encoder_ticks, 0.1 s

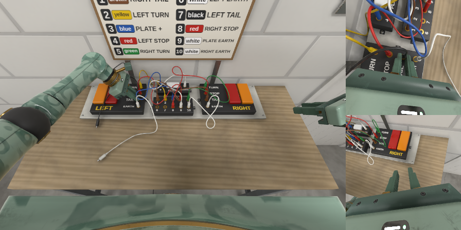R joints 85 101 -101 127 86 -42 16, 383 -402 211, 56 24 -79, 41 -91 1, 26. L joints 53 23 -49 52 108 -90 -53, 552 163 60, -1 -55 -83, -100 2 0, 11. Torso joints 432. Base. Head 0 57. Camera 104 0 606, 54 0 -84, 0 -100 0
3010,3192,902,3489,3025,1572,2235,26,2652,2310,1496,2638,3274,1027,1443,11,432,0,0,2048,2049,2700

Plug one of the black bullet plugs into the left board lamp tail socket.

3011,3192,904,3490,3027,1569,2236,26,2649,2317,1489,2661,3261,1032,1466,0,431,0,0,2048,2049,2700
